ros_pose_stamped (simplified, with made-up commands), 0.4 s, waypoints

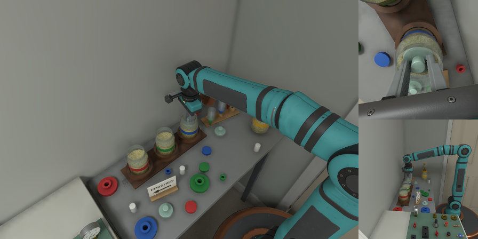R 601 -112 907, 0 0 -100, 94 -34 0, 27. Camera 194 389 1595, 46 -50 -73, -75 -67 -2
pose: {position: {x: 0.6006, y: -0.1124, z: 0.9071}, orientation: {x: 0.819, y: 0.574, z: -0.001, w: 0.001}}
gripper: {position: 0.0274}

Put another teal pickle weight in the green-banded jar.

pose: {position: {x: 0.5958, y: -0.1165, z: 0.9388}, orientation: {x: 0.819, y: 0.574, z: 0.000, w: 0.002}}
